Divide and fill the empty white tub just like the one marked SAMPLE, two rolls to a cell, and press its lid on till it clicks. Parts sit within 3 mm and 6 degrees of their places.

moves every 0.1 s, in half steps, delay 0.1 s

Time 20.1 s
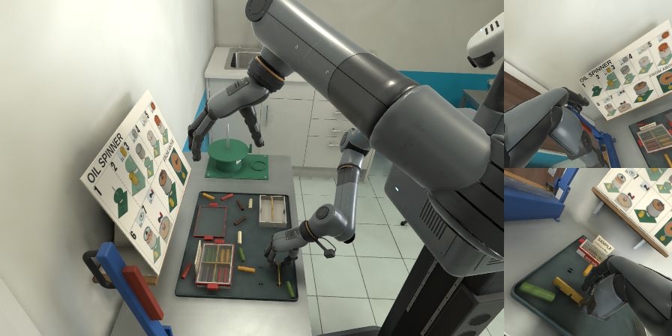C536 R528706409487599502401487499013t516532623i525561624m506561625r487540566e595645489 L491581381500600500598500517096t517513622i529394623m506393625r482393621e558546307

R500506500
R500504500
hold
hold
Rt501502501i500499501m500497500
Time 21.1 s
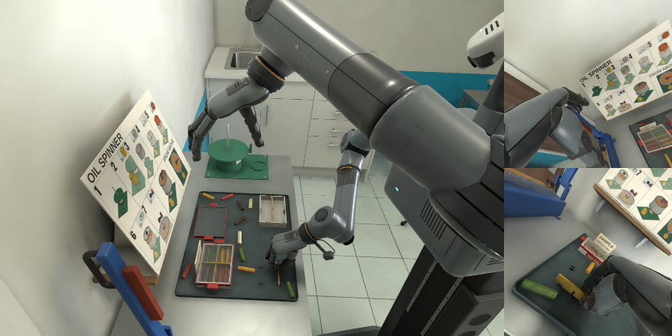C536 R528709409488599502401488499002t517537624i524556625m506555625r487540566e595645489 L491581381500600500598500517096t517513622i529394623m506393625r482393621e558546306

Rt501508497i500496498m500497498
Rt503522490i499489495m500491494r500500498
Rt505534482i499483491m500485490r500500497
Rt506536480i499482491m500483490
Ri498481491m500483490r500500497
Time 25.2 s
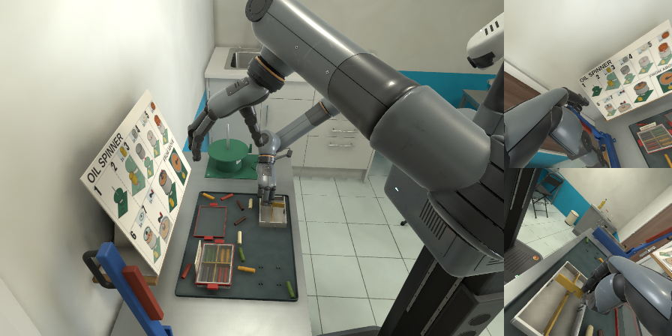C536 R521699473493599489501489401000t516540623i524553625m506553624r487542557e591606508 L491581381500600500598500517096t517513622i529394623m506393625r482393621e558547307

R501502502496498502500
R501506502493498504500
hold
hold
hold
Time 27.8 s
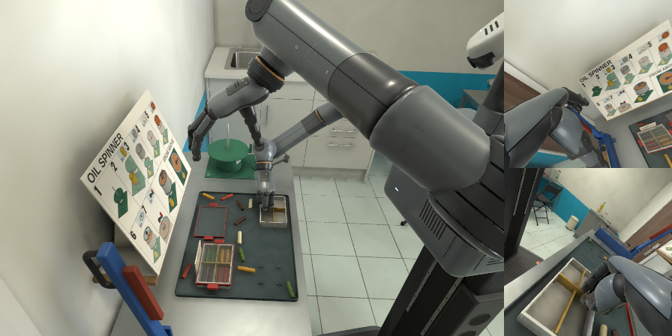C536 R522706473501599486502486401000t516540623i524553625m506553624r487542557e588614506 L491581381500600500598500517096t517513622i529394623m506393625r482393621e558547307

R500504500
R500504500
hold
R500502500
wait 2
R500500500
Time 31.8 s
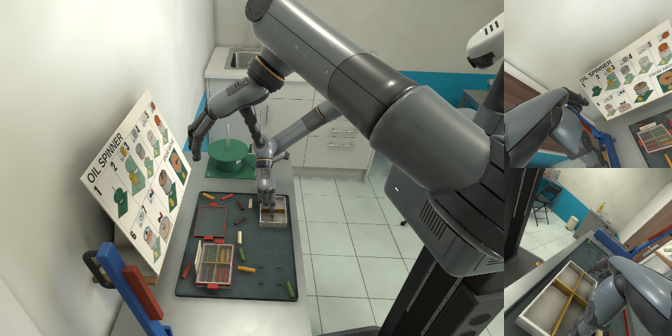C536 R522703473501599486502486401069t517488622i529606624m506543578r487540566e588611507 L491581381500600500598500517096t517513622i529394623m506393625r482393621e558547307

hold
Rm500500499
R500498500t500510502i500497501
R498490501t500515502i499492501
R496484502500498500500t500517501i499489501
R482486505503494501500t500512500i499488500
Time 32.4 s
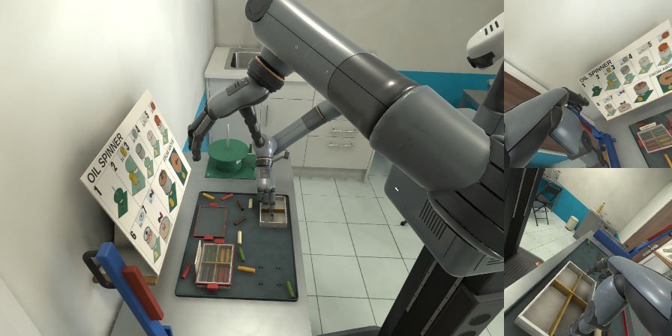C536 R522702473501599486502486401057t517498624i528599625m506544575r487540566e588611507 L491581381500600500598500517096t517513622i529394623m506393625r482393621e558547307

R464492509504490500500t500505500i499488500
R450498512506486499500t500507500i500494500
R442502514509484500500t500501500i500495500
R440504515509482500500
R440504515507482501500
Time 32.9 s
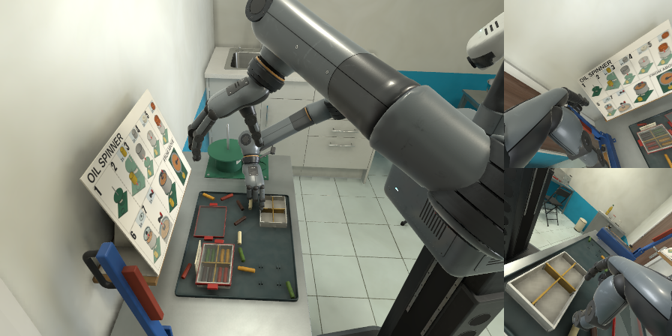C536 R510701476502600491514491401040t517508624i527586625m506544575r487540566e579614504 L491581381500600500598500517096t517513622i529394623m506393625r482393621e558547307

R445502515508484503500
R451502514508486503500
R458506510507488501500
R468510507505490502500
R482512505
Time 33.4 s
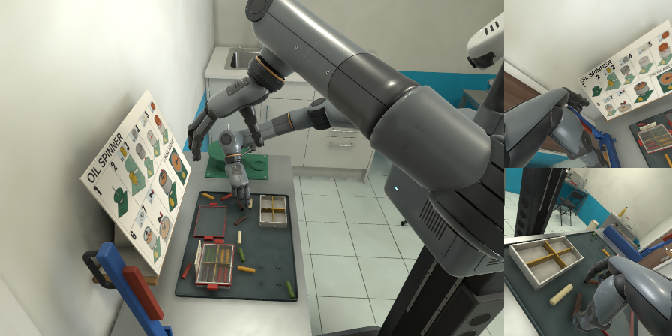C536 R496702480502600497528497404041t517507623i527585625m506544575r487540566e561621494 L491581381500600500598500517096t517513622i529394623m506393625r482393621e558547307

R493512504503498501500
R498508501
R500506500
hold
hold
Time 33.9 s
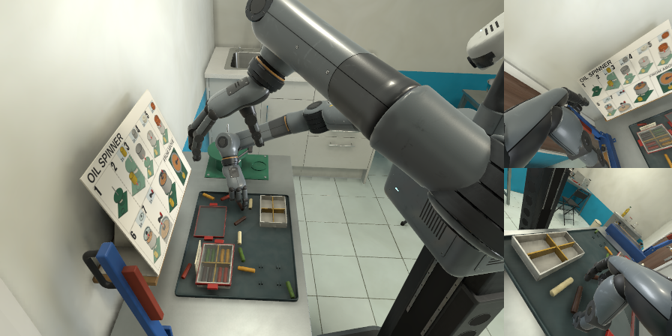C536 R495705481502600498529498404041t517507623i527585625m506544575r487540566e560622492 L491581381500600500598500517096t517513622i529394623m506393625r482393621e558547307

hold
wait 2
R502506499
R501514497
R501516497
R501512497
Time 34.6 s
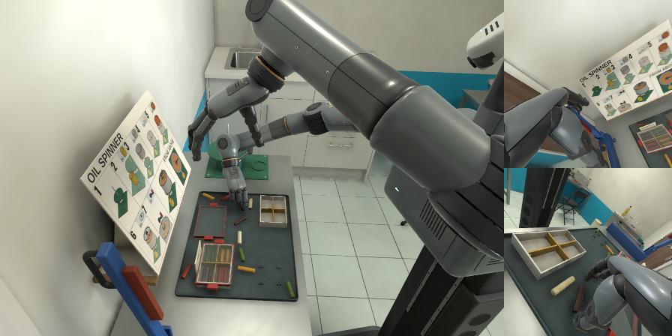C536 R496707480502600498529498404041t517507623i527585625m506544575r487540566e559623492 L491581381500600500598500517096t517513622i529394623m506393625r482393621e558547307

R500508500500502500500
R500506500
hold
hold
Rt500501500i500497500
Rt500503500i500495500
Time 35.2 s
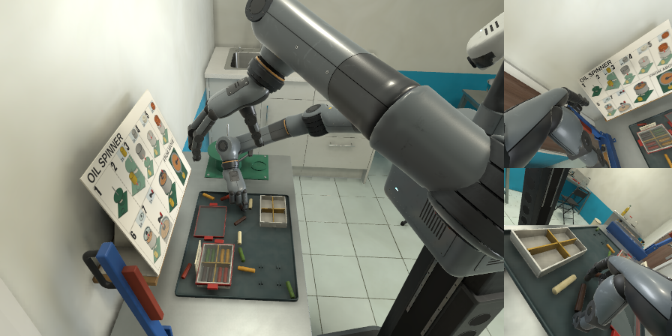C536 R496708480502600498528498404041t517507623i527585625m506544575r487540566e559624491 L491581381500600500598500517096t517513622i529394623m506393625r482393621e558547307

Ri500495500
Rt500503500i500495500
Rt500503500i500495500
Rt500503500i500495500
Rt500499500i500499500
Rt500499500m500500499
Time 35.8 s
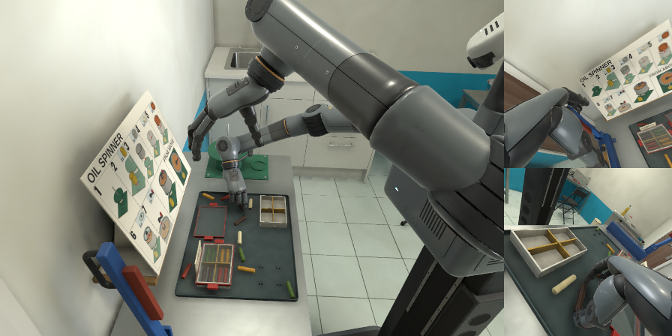C536 R496708480502600498528498404035t517510624i526578625m506544574r487540566e559624491 L491581381500600500598500517096t517513622i529394623m506393625r482393621e558547307

Rr500500499
Rt500502500i500498500m500500499
Rm500500499
hold
hold
Rt500501500i500499500
Rt500499500i500501500
hold
Rt500498500i500502500
Rt500497500i500503500
hold
Rt500501500i500504500m500500501r500500501
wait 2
R500500500m500500501
Rt500505500i500495500
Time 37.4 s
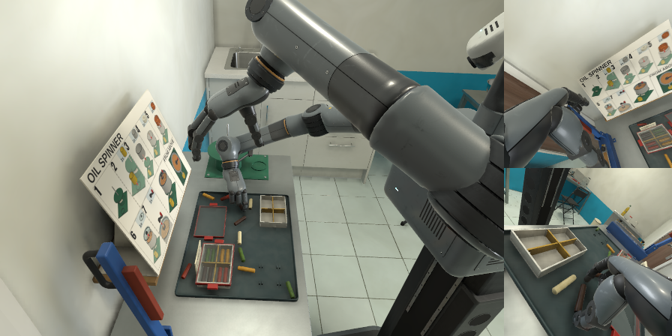C536 R496708480502600498528498404038t517509624i527583625m506544574r487540566e559624491 L491581381500600500598500517096t517513622i529394623m506393625r482393621e558547307

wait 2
Rt500499500i500499500
Rt500499500m500500499
Rt501500500i500499500r500500499
Rt500501500
Ri500498500m500500499
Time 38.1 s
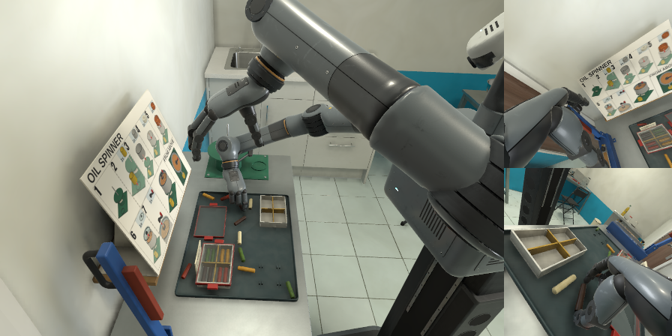C536 R496708480502600498528498404034t517511624i527580625m506544574r487540566e559624491 L491581381500600500598500517096t517513622i529394623m506393625r482393621e558547307

hold
hold
Rt501502500
hold
hold
R507482496500504500500t500502500
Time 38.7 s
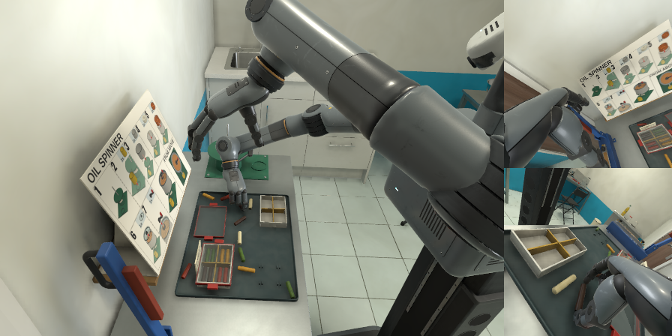C536 R496708480502600498528498404033t517511624i526579625m506544573r487540565e559624491 L491581381500600500598500517096t517513622i529394623m506393625r482393621e558547307

R517464489500510500500
R536464477500520500500
R552476462498530501500
R562482455498534501500t500501500
R564486454497534499500
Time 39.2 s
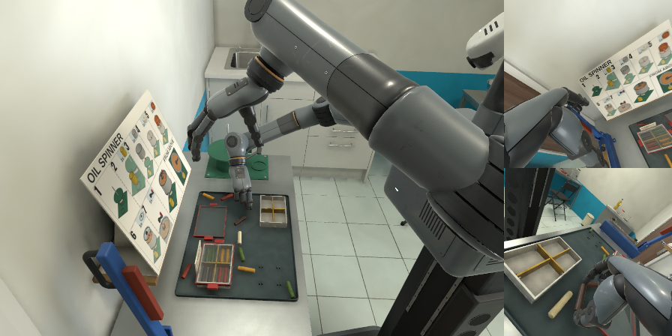C536 R502702476501600499514498401033t517512624i526579625m506544573r487540565e571617500 L491581381500600500598500517096t517513622i529394623m506393625r482393621e558547307

R560488456497534499500
R555492458497530499500
R538502469499522498500
R521512485500512500500
R508514494
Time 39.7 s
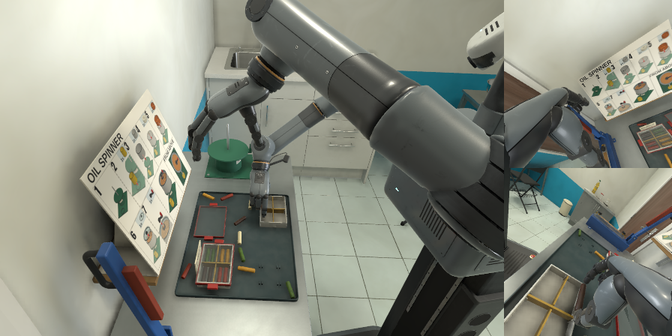C536 R517700465501600498486498401033t517512624i526579625m506544573r487540565e586606508 L492581381500600500598500517096t517513622i529394623m506393625r482393621e558547307

R504510498498502501500
hold
hold
Rt500502500
hold
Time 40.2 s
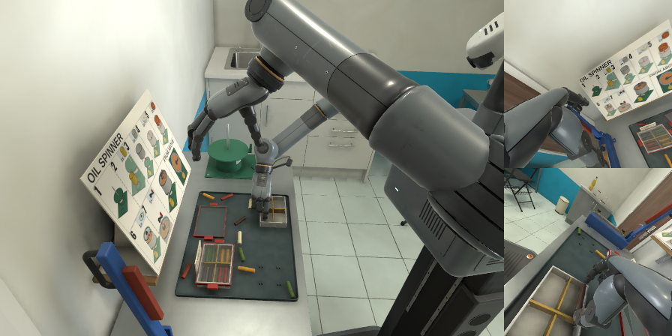C536 R518702464501600498484498401033t517512624i526579625m506544573r487540565e587606508 L491581381500600500598500517096t517513622i529394623m506393625r482393621e558547307

Ri500498500
hold
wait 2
R499502498
R497504499500502500500
R498504501
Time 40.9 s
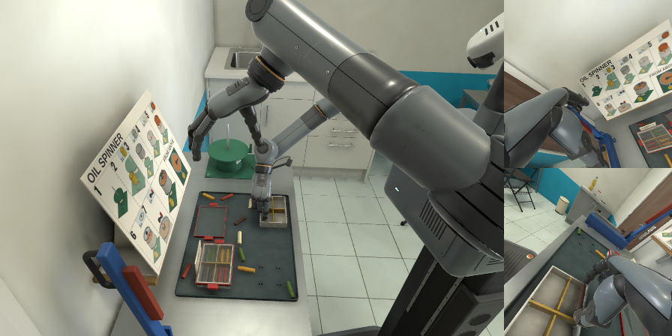C536 R518702464501600498483498401032t517512624i526578625m506544573r487540565e587607508 L491581381500600500598500517096t517513622i529394623m506393625r482393621e558547307

R500504500
hold
Rt500501500i500499500
hold
Rt500499500i500501500
Rt500498500i500502500
Rt500497500i500503500
Rt500497500i500503500
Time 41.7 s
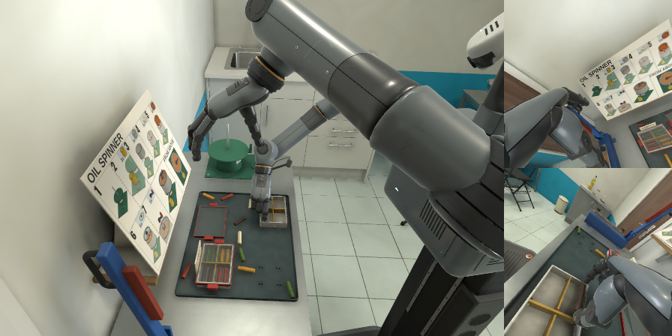C536 R518703464501600498483498401034t517511624i526579625m506544573r487540565e587607508 L491581381500600500598500517096t517513622i529394623m506393625r482393621e558547307

Rt500496500i500505500m500500501r500500501
Rt500498500
hold
Rm500500501
hold
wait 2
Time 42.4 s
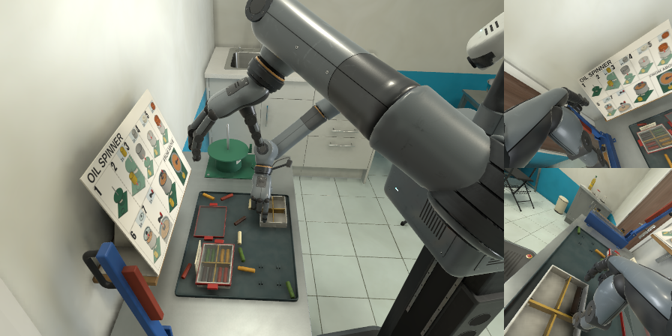C536 R518703464501600498483498401040t517507624i527585625m506544575r487540566e587607508 L491581381500600500598500517096t517513622i529394623m506393625r482393621e558547307

R490490498500512500500
R481480498500522500500
R471486497500530500500
R463496494500536500500
R459502494500538500500
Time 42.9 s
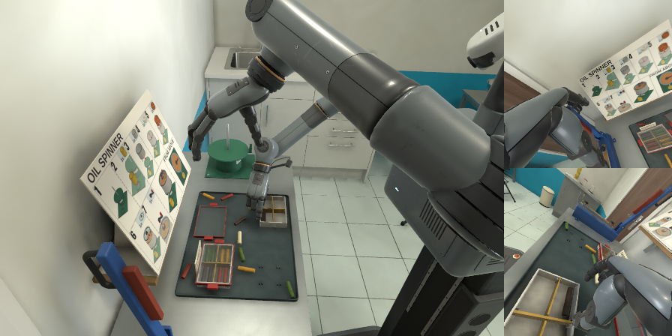C536 R513700463500600498466498406040t517507624i527585625m506544575r487540566e587605508 L491581381500600500598500517096t517513622i529394623m506393625r482393621e558547307

R460502496500538500500
R461504495500538500500
R461504495501538502500
R461504495501538502500
R464504496500536500500
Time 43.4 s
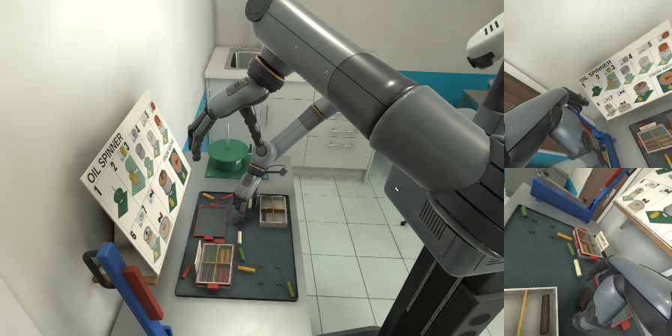C536 R502702462500600499435499424040t517507624i527585625m506544575r487540566e584606507 L491581381500600500598500517096t517513622i529394623m506393625r482393621e558547307

R471512497500530500500
R481518498501520502500
R490514498501512502500
R497508499
hold
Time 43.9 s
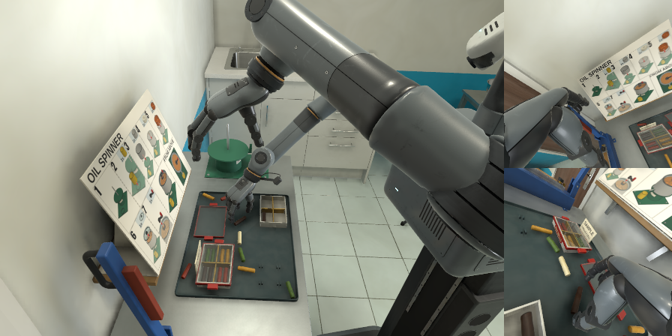C536 R496705461499600499420499439040t517507624i527585625m506544575r487540566e579606506 L491581381500600500598500517096t517513622i529394623m506393625r482393621e558547307

R499500498500500500500
R499498498
hold
hold
hold
R500508500
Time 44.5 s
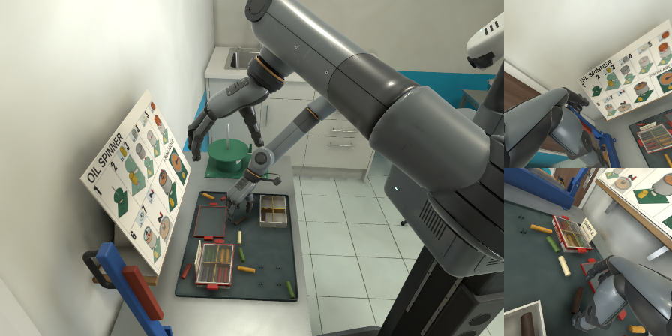C536 R496705461499600499420499440040t517507624i527585625m506544575r487540566e579606506 L491581381500600500598500517096t517513622i529394623m506393625r482393621e558547307

R500516500
R500516500
R499512503
R501508502e504512498
R500504500e504512498
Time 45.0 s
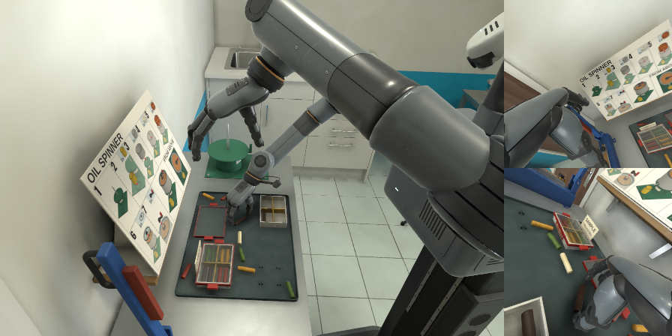C536 R496708462499600499420499439040t517507624i527585625m506544575r487540566e579609506 L491581381500600500598500517096t517513622i529394623m506393625r482393621e558547307

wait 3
Rt500504500i499496500
hold
hold
Rt500503500i499496500
Ri499495500
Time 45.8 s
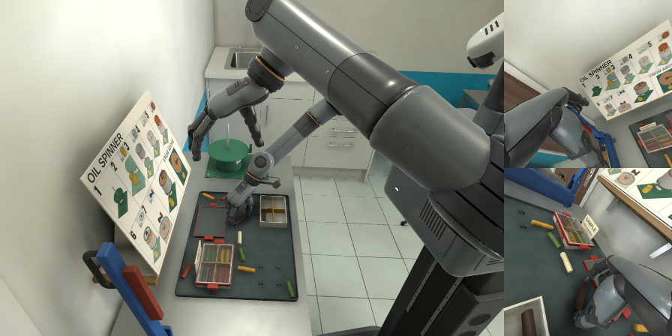C536 R496709462499600499420499440034t517512624i527580625m506544575r487540566e579610505 L491581381500600500598500517096t517513622i529394623m506393625r482393621e558546307

Rt500502500
Rt500499500i500499500
Rm500500499r500500499
hold
Rt501502500i500498499m500500498
hold
Rt500502500
hold
R506492499500494500500
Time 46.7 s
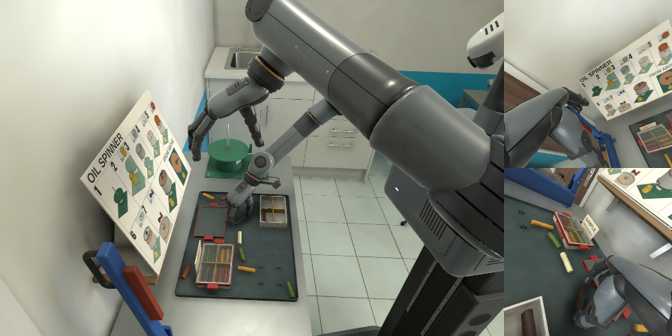C536 R496709462499600499420499439034t517511624i526578625m506544573r487540565e579610505 L491581381500600500598500517096t517513622i529394623m506393625r482393621e558546307

R513478500500486500500
R526472502502478499500
R536474504500470500500
R542480503499466498500
R542484503499464498500
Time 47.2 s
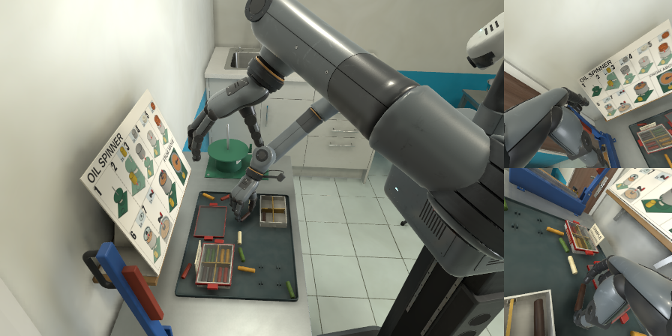C536 R501704462499600499431499428033t516511624i526578625m506544573r487540565e583607507 L491581380500600500598500517096t517513622i529394623m506393625r482393621e558546307

R542484503500464500500
R543484505500466500500
R545484504500466500500
R545484504499466498500
R545488504499466498500
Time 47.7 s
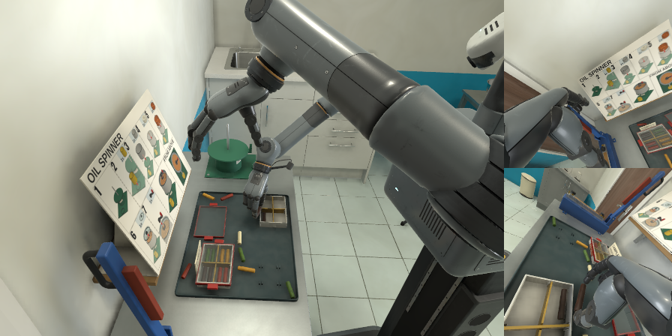C536 R513699463500600499458499409033t516511624i526578625m506544573r487540565e588603508 L491581381500600500598500517096t517513622i529394623m506393625r482393621e558546307

R545496504500464500500
R535508502502472499500
R516518501502486499500
R504522500500494500500
R500516500
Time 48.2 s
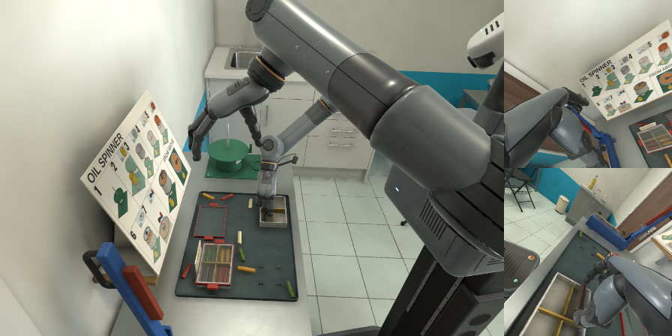C536 R522700464500600499484499401033t516511624i526578625m506544573r487540565e590603509 L491581381500600500598500517096t517513622i529394623m506393625r482393621e558546307

R500506500499500498500
hold
R502500499
hold
hold
hold
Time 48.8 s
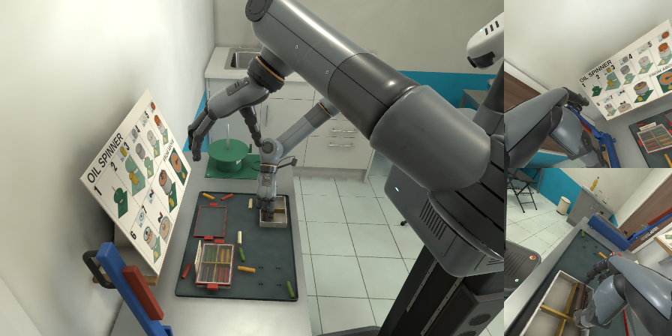C536 R522701464501600498484499401033t516511624i526578625m506544573r487540565e589604509 L491581381500600500598500517096t517513622i529394623m506393625r482393621e558546307

R500504500
R499508498500502500500
R499506498
R499504498
hold
hold
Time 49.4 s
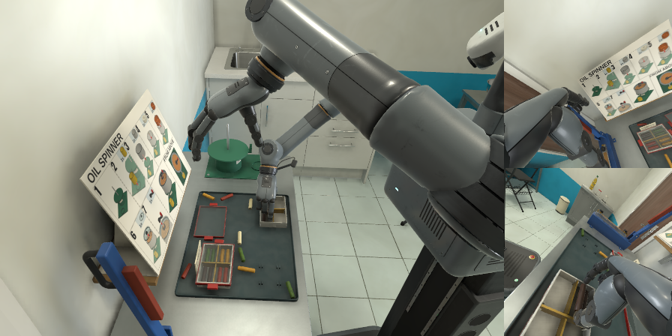C536 R522703463501600498483499401033t516511624i526578625m506544573r487540565e589605508 L491581381500600500598500517096t517513622i529394623m506393625r482393621e558546307

Rt500501500
Rt500499500i500501500
Rt500498500i500502500
Rt500497500i500503500
Rt500497500i500504500
Ri500505500m500500501r500500501
hold
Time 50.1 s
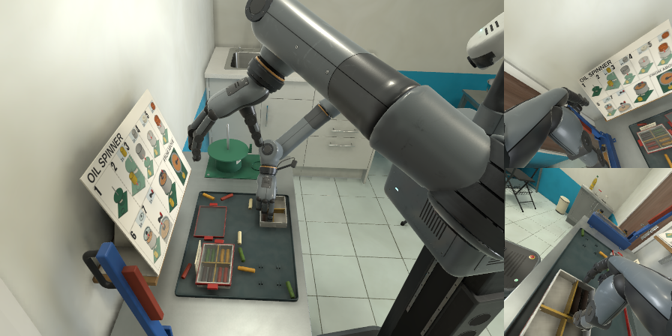C536 R522703463501600498483499401038t516508624i527581625m506544573r487540565e589605508 L491581381500600500598500517096t517513622i529394623m506393625r482393621e558546307

Ri500503500m500500502
hold
hold
hold
R504488482
R507480461500496500500
